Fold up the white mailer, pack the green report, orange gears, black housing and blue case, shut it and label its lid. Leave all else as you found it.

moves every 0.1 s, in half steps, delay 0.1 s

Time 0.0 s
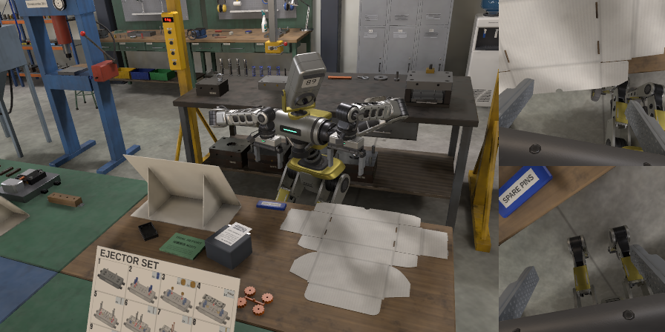C527 R507702642500600500425500566110e454664689 L574681580500600500425500566110e629645623

hold
R500496500 L500496500
R500488500e500488500 L500488500e500488500
R500478500e500476500 L500478500e500476500
R500468500e500466500 L500468500e500466500
R500458500e500460500 L500458500e500460500
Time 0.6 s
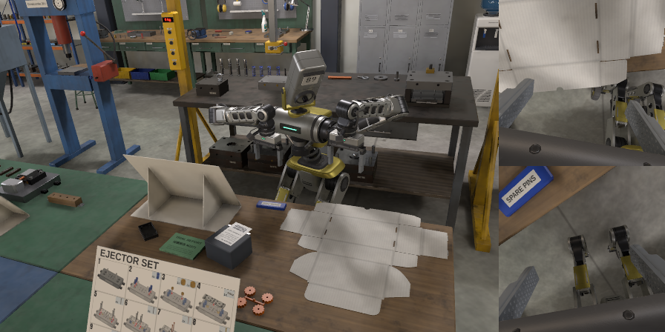C527 R507698642500600500425500566110e455659690 L574677580500600500425500566110e629640623

R500448500e502454501 L500448500e497454501
R500450500e502454501 L500450500e497454501
R500456500e500458500 L500458500e500458500
R500460500e500460500 L500460500e500460500
R500462500e500460500 L500460500e500460500
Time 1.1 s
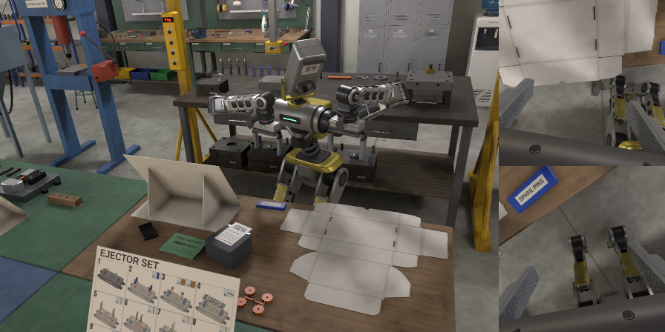C527 R507685642500600500425500566110e455647690 L574664580500600500425500566110e628628624

R500460500e500460500 L500458500e500458500
R500458500e500458500 L500458500e500458500
R500460500e500460500 L500462500e500460500
R500460500e500460500 L500462500e500462500
R500464500e500462500 L500464500e500462500
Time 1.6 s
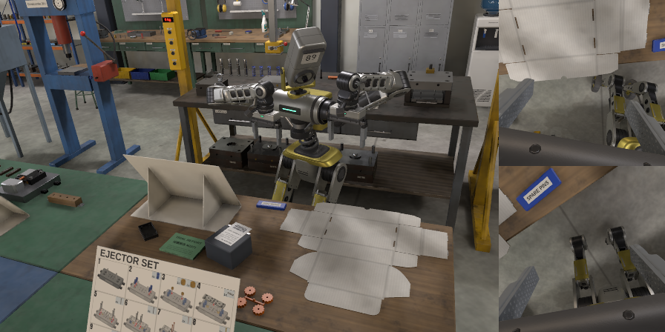C527 R507674642500600500425500566110e455638690 L574653580500600500425500566110e628619624

R500464500e500462500 L500462500e500462500
R500462500e500462500 L500462500e500462500
R500462500e500462500 L500462500e501462498
R500460500e500460500 L500462500e500460500
R500462500e500462500 L500462500e500460500
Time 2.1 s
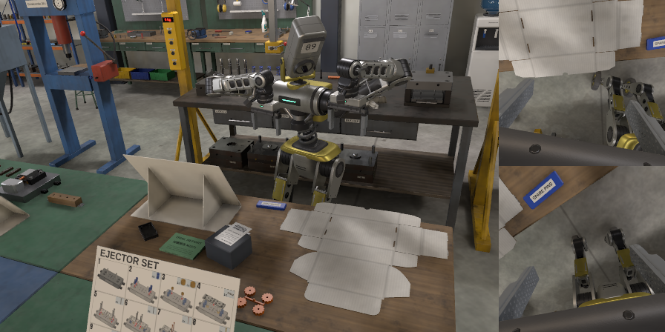C527 R507664642500600500425500566110e455627690 L574643580500600500425500566110e628608624

R500462500e500462500 L500460500e500460500
R500466500e498464499 L500464500e503464499
R500474500e498468499 L500476500e504468497
R500486500e498482499 L500488500e503482499
R500496500e500494500
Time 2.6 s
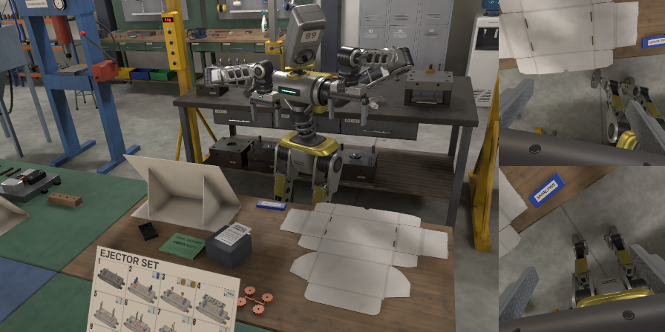C527 R507655642500600500425500566110e454616689 L574634580500600500425500566110e629597623

hold
hold
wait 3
L499498497499500502500
L497496496496502504500
L496492494493502505500
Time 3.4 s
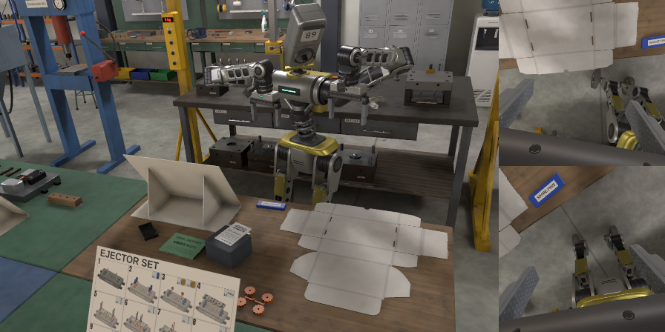C527 R507655642500600500425500566110e454616690 L574634580500600500425500566110e629597623

L494488490489502508500
L491484487487504512500e511500510
L489482486484506514500e513500513
L488476483481506515500e516506513
L489470481478508518500e519510512
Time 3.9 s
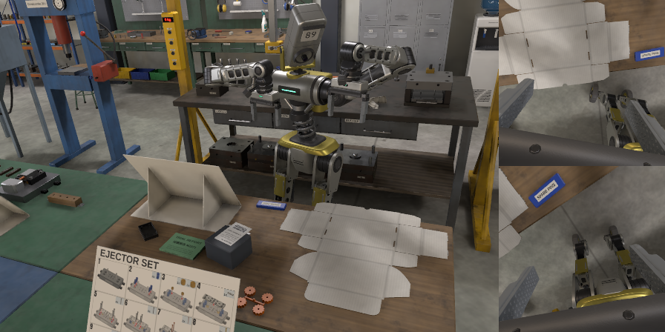C527 R507655642500600500425500566110e454616690 L572630577489599487427501569110e632598626

L487464478474510521500e522510513
L485458477471510521500e521510515
L484450479468510524500e523514516
L482442478462512526500e526518515
L480432477456516525500e526520515
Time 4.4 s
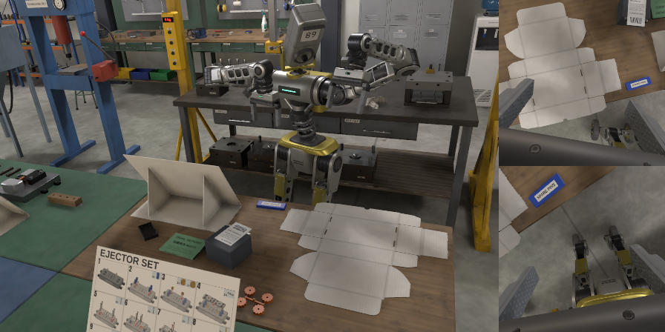C527 R507655642500600500425500566110e454616690 L568618570467587463433506574110e639602630

L480424477450522524500e524522514
L476420477443526521500e523526512
L473422478436530513500e521524508
L467430481429532503500e516522504
L461440485425532494500e511520501
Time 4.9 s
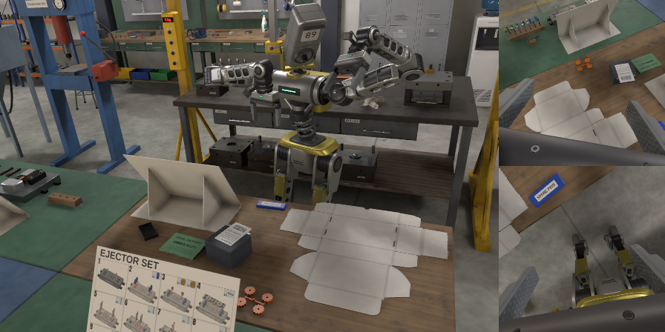C527 R507655642500600500425500566110e454616690 L561597564442552437450538578110e644608633

L456452489420534485500e506518496
L453464496419534480500e505518494
L448472505417532474500e502514492
L446480513413530472500e500512491
L445488520411528471500e501514489
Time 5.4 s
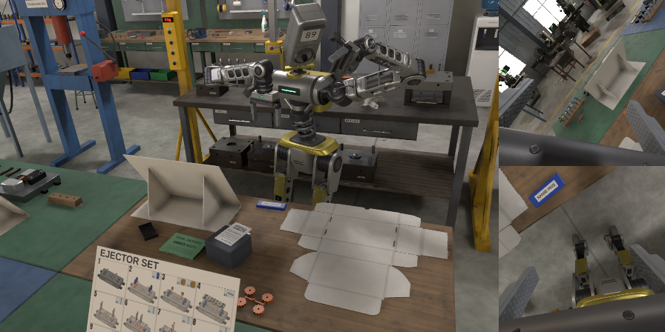C527 R507655642500600500425500566110e454616690 L548586563426513434483592536110e645612631

L449490530409526472500e499516488
L454492539404524477500e503520490
L462488548397522482500e503530486
L477484555393520491500
L495480555392514502500
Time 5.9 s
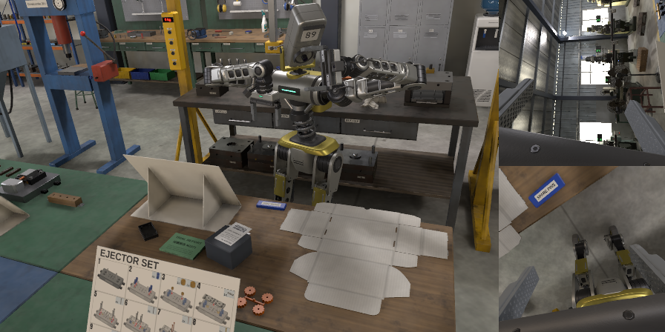C527 R507655642500600500425500566110e454616690 L536583573412478457504585448110e645618628

L507478548403510512500
L508484542419508515500
L501492538431508513500e483550467
L488500541437510511500e473550460
L476510548437512509500e463542457
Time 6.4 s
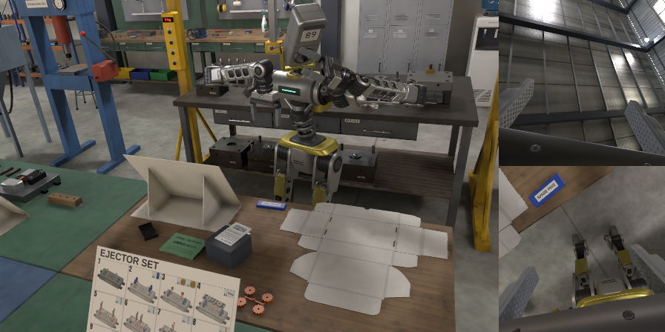C527 R507655642500600500425500566110e454616690 L536580586414450496493520402110e642635618

Re502498501 L466520559437514506500e459532457
L457530568434514503500e455524455
Re499500502 L447538579428518500500e448510456
L445550575431518495500e447500458
Re500500500 L447556574432518493500e448490465
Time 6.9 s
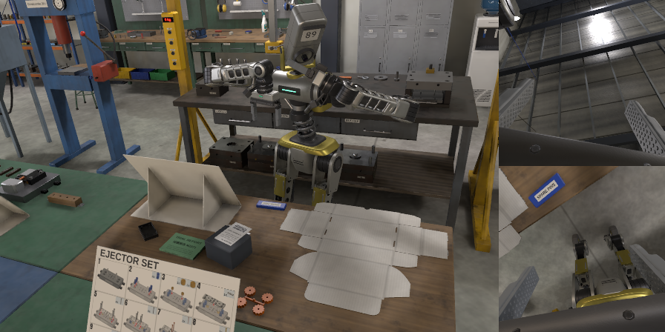C527 R507655642500600500425500566110e454616690 L525587604418458539479459411110e629640607

L448566572430520492500e446482469
L454572566429520489500e445474472
L457578555431520486500e449468477
L462580544432520484500e451456482
L471580532432520484500e457454488
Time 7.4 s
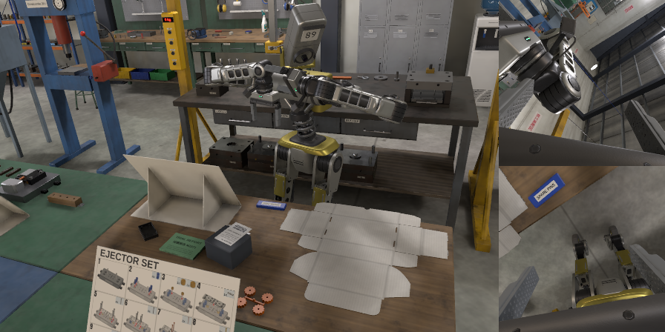C527 R507655642500600500425500566110e455616690 L511607621427504568459418460110e615632600

L479580519433518482500e459450493
L485578504435516479500e462450496
L492574489437516478500e464450500
L502570479441514475500e470450505
L511562470444512474500e473450509
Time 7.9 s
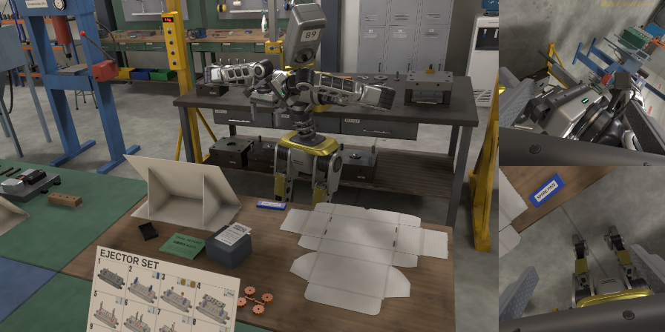C527 R507655642500600500425500566110e455616690 L507626624442553562443420516110e606621598

L518554460447512471500e476450513
L524546456450512471500e477450515
L529536454455510469500e481456515
L534528454462506470500e484460514
L536522455465506471500e488466514
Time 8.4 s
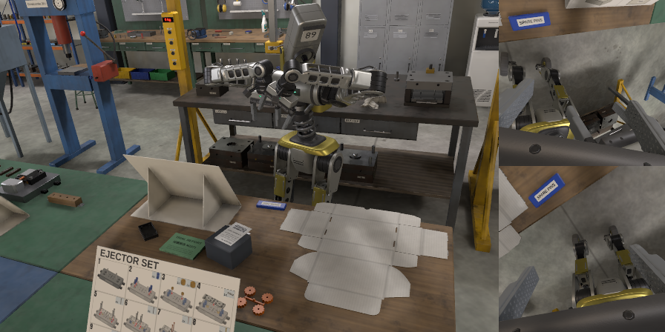C527 R507655642500600500425500566110e455616690 L512641613468589532430455555110e600608602

L536514460470504474500e488470514
L531508464476502477500e491474513
L529504470479502479500e492478512
L526502475484502483500e493482510
L521500479487500487500
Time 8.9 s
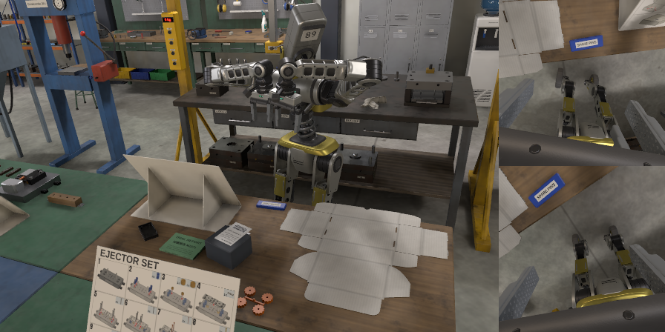C527 R507655642500600500425500566110e454616690 L522644602494600506425491566110e597599606

L514498485491500491500
L508498493494500495500
hold
L500500500
hold
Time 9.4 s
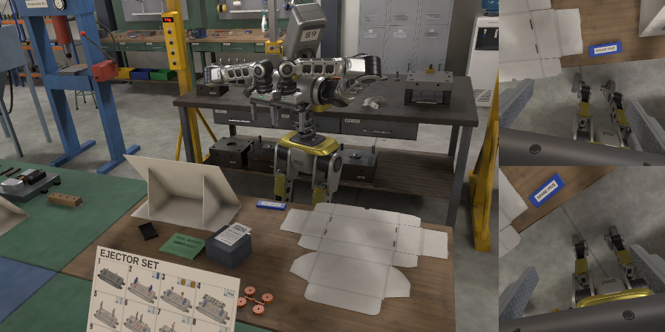C527 R507655642500600500425500566110e454616690 L525644599500600500425500566110e596598607

hold
B500500501
B500500505
B500500511
B500500518
B500500525
L503500499 B500500532
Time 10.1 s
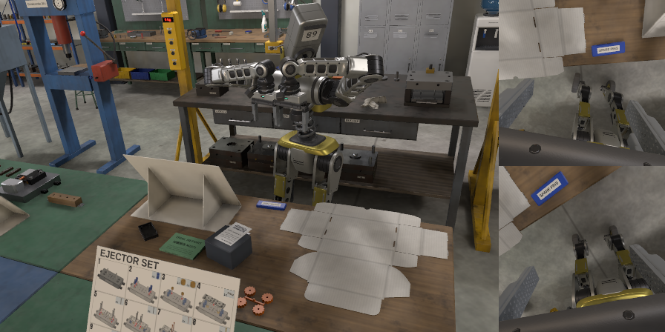C527 R510655641500600500422500563110e456616684 L530644598500600500422500563110e602598609

B500500538
R503500499 B500500543
B500500549
B500500555
B500500560
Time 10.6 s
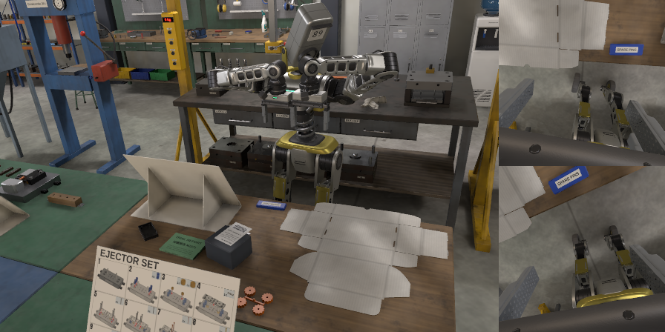C527 R523655634500600500413500549110e463616668 L549644596500600500413500549110e620598619

L502500501 B500500564
B500500568
B500500571
B500500575
B500500578
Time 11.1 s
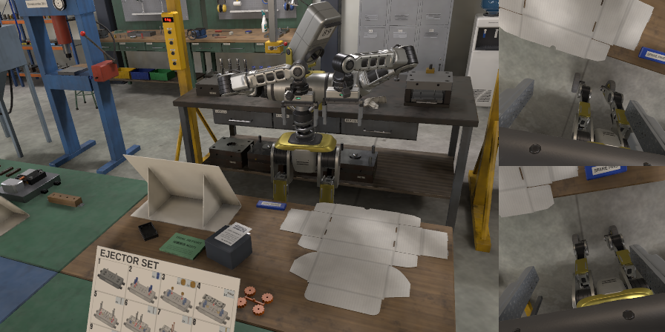C527 R544655629500600500403500525110e478616646 L580644599500600499403500525110e643598640

B500500580
B500500581
B500500583
L502500501 B500500583
B500500583
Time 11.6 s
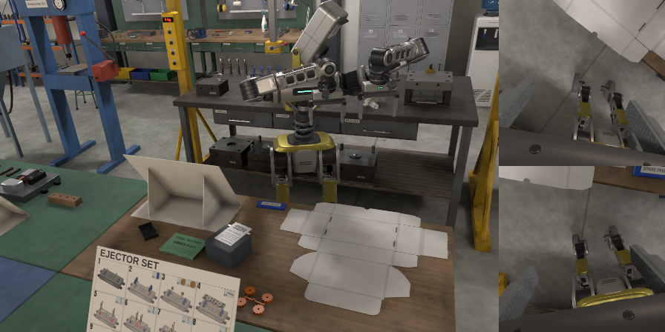C527 R568655630500600500400500497110e498616629 L611644611500600499400500497110e658598665

L500500500 B500500583
R500500500 B500500582
B500500580
B500500577
B500500575
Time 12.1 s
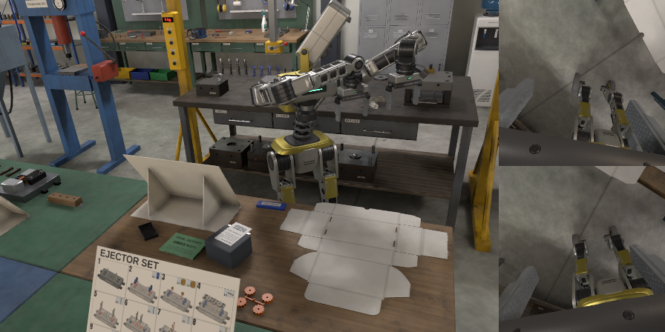C527 R596655640500600500407500463110e533616615 L643644637500600499407500463110e669598707

B500500572
B500500568
B500500563
L498500499502500501500 B500500559
B500500554
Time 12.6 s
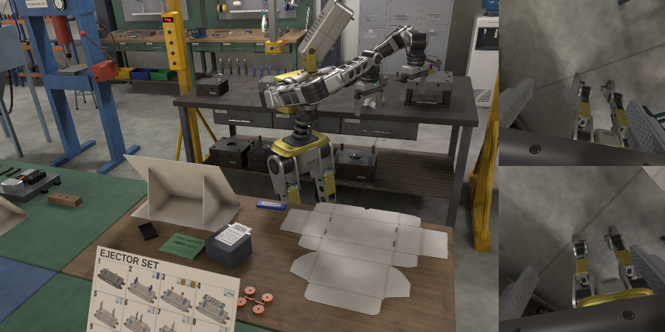C527 R614655654500600500420500440110e559616613 L660644663500600500420500440110e667598737

B500500549
B500500544
B500500538
L501500498 B500500531
B500500524
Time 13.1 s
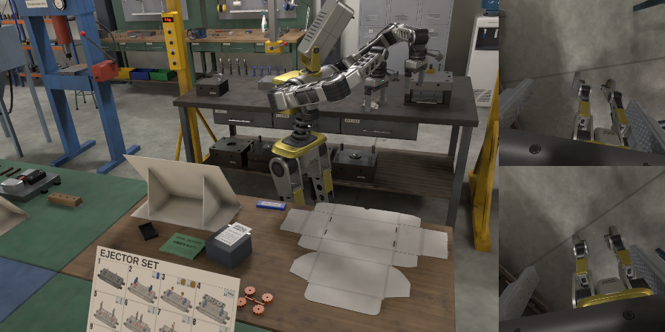C527 R623655665500600500431500428110e575616615 L667644682500600500431500427110e662598754

R499500497 B500500518
L499500497 B500500512
hold
L498500499 B505500500
B514500499
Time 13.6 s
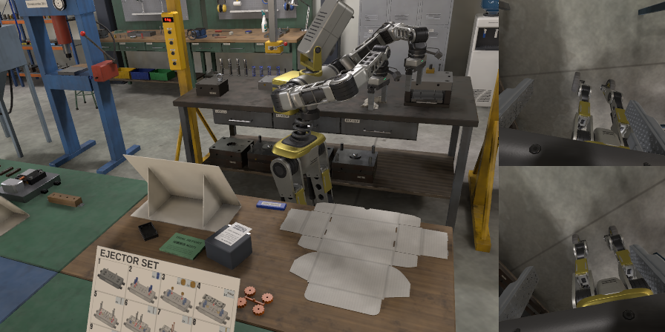C527 R625655669500600500435500424110e579616616 L668644687500600500435500424110e661598758

B525500500
B535500500
B544500500
B552500500
B558500500
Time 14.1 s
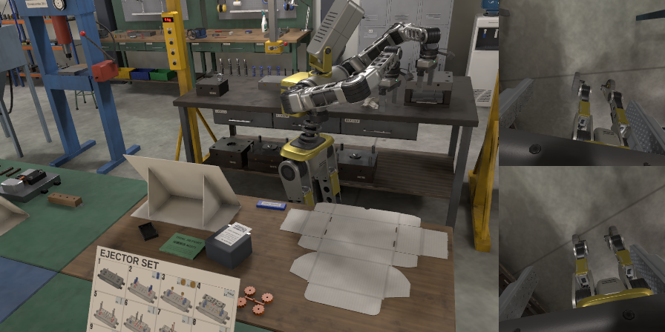C527 R636655659500600500435500424110e590616606 L679644677500600500435500424110e672598748

B562500500
B565500500
B566500500
B565500500
B562500500
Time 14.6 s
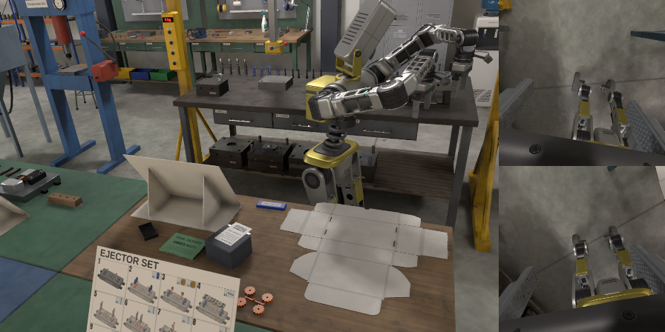C527 R665655634500600500435500424110e621616579 L709644652500600500435500424110e703598721

B557500500
B552500500
B545500500
B536500500
B526500500
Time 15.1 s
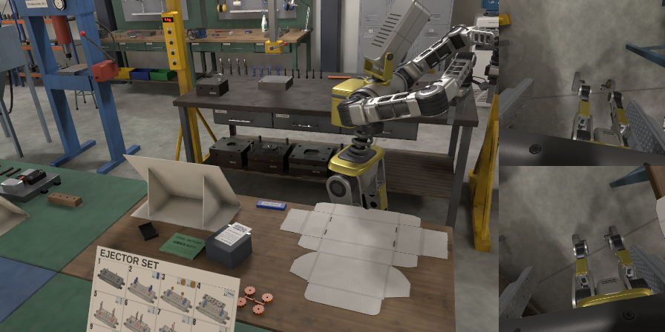C527 R686655616500600500435500424110e639616563 L729644634500600500435500424110e721598706

B515500500
B506500499
B500500495
B499500488
B500500480
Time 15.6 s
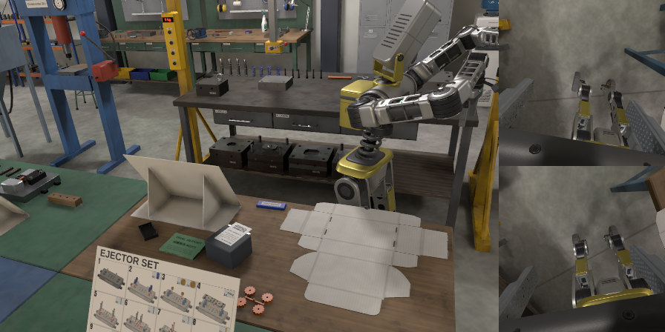C527 R691655611500600500434500425110e644616558 L735644629500600500434500425110e727598700

B501500472
R499500497 B501500464
L499500497 B500500457
R498500499 B500500450
B500500444
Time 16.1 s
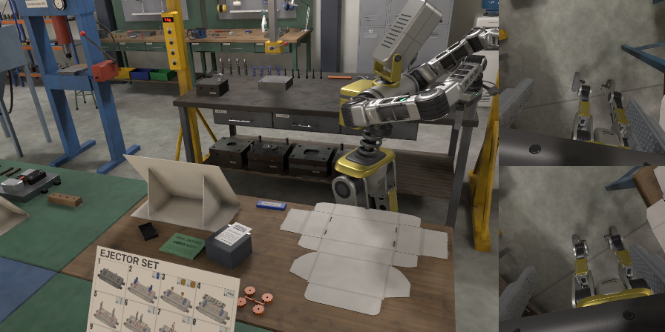C527 R684655601500600500425500434110e628616556 L730644613500600500425500434110e732598682

B500500439
B500500434
B500500429
B500500425
B500500423
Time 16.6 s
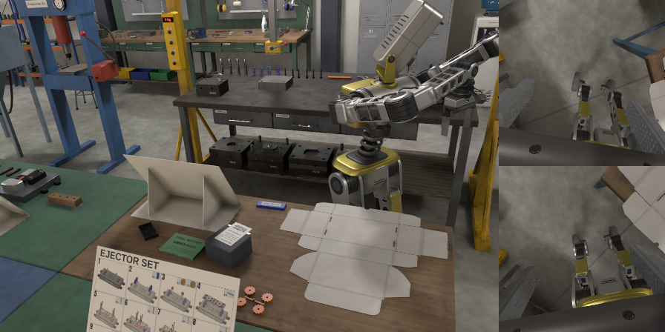C527 R668655587500600500411500455110e602616557 L715644587500600500411500455110e735598652

B500500421
B500500419
B500500418
R498500499 L498500499 B500500419
B500500420
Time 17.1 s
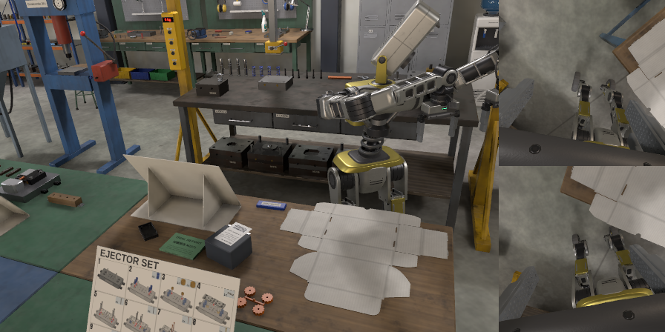C527 R647655576500600500402500482110e577616564 L692644563500600500402500482110e730598624

B500500422
B500500425
B500500428
L502500501 B500500432
B500500437
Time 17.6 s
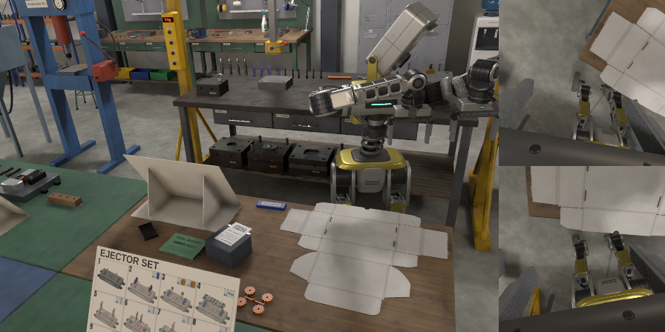C527 R620655571500600500401500514110e548616584 L659644545500600500401500514110e712598588

R502500501 B500500443
B500500449
B500500455
B500500462
L502500501 B500500470
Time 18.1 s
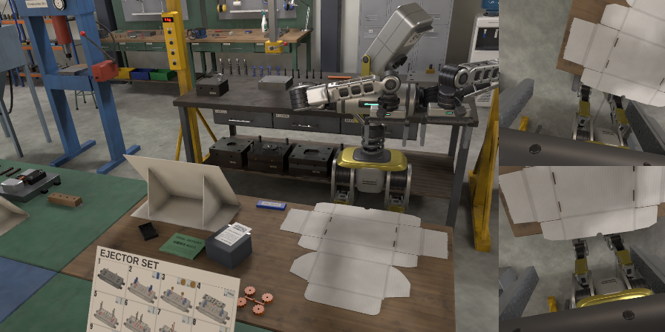C527 R603655573500600500406500533110e536616599 L636644539500600500406500533110e698598571

B500500478
R503500499 B500500485
L503500499
hold
hold
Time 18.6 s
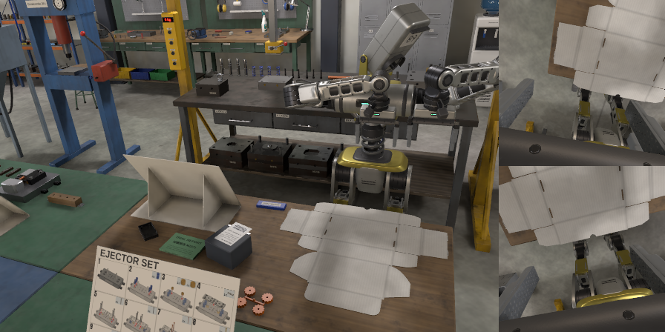C527 R598655574500600500408500539110e533616603 L629644539500600500408500539110e694598568

hold
hold
R486542493 L496540485500500500479
R472586484 L495582469500500500460
R466604479 L495600462500500500475
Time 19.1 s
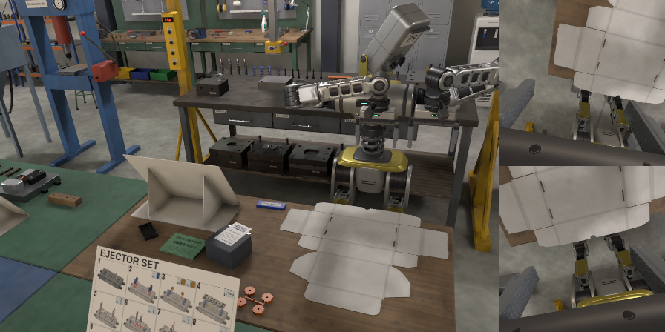C527 R597658574500600500408500539110e532618602 L629647538500600500408500539093e694600567

R466600479500500500497 L494596463500500500478e491530478
R467598481 L495594466e486528479
R466598483 L495594466499500502479e485534477
R467600481 L494594463e483538476
R467600481 L495594464500500500481e479538476
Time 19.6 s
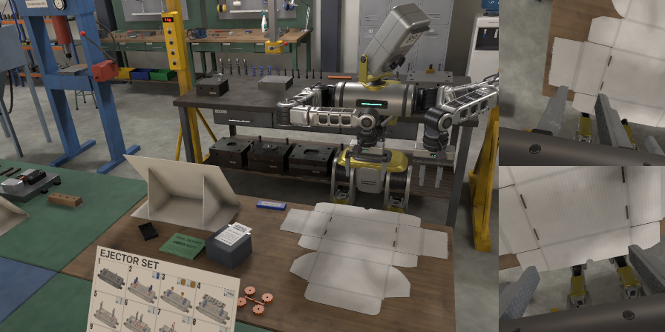C527 R588686568500600500408500539107e525633603 L627674527500600501408500539027e691609560

R467600481500498500500 L495594466e474540476
R467598481 L493594465497500501495e476550477
R470600483 L494594463
R474598485 L495594464
R479590487 L495590466
